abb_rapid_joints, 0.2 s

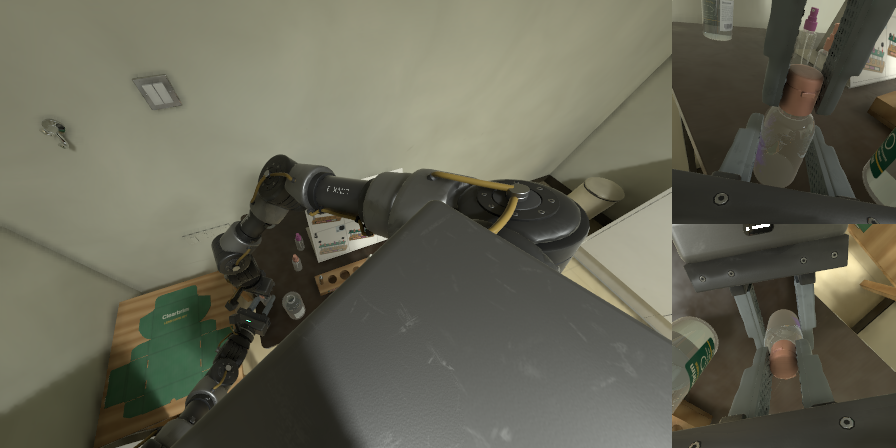R joints 71 -2 -127 71 -50 -8 -134, 464 -45 87, 1 0 -100, 85 52 1, 22. L joints 22 7 -76 42 8 32 -151, 467 -50 38, 46 -86 -22, -88 -47 0, 37. Torso joints 928. Base. Head -44 54. Camera 102 -51 863, 42 -41 -81, -70 -72 0
T_ROB_R: MoveAbsJ [71.1,-2.4,-127.0,71.2,-50.1,-7.7,-134.4], vmax, fine, tool0;
T_ROB_R: g_MoveTo 22.1;
T_ROB_L: MoveAbsJ [22.1,6.5,-76.0,41.6,7.8,32.0,-150.6], vmax, fine, tool0;
T_ROB_L: g_MoveTo 36.7;
Set_torso [927.5];
Set_base [0.0,0.0,0.0];
Set_head [-44.2,54.4];

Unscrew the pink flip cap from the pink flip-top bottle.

T_ROB_R: MoveAbsJ [71.8,-3.0,-128.7,70.9,-49.0,-5.7,-140.2], vmax, fine, tool0;
T_ROB_R: g_MoveTo 37.1;
T_ROB_L: MoveAbsJ [22.1,6.3,-75.8,41.1,7.8,32.4,-150.5], vmax, fine, tool0;
T_ROB_L: g_MoveTo 27.0;
Set_base [-0.1,0.0,0.0];
Set_head [-44.0,54.4];
